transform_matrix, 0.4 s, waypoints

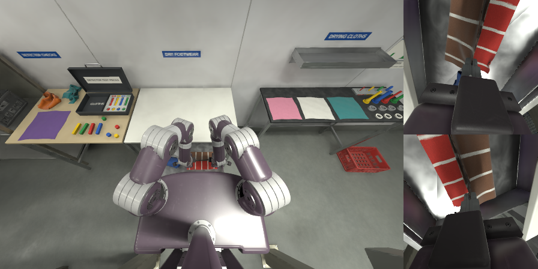R 344 -86 817, 31 9 -95, 95 -7 31, 3. L 340 80 816, 30 -10 -95, -95 -9 -29, 3. Base. Head 0 60. Camera 10 0 1789, 50 0 -87, 0 -100 0
right matrix: 0.044 0.948 0.314 0.344 0.993 -0.075 0.088 -0.086 0.107 0.308 -0.945 0.817; gripper: 0.003
left matrix: 0.056 -0.953 0.298 0.340 -0.992 -0.088 -0.095 0.080 0.117 -0.290 -0.950 0.816; gripper: 0.003
base: 0.000 0.000 0.000
head: -0.001 1.048

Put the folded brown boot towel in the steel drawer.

right matrix: 0.045 0.946 0.320 0.324 0.993 -0.077 0.089 -0.086 0.109 0.314 -0.943 0.795; gripper: 0.005
left matrix: 0.082 -0.940 0.332 0.320 -0.989 -0.118 -0.090 0.082 0.124 -0.321 -0.939 0.794; gripper: 0.002
base: 0.000 -0.001 0.000
head: 0.003 1.048
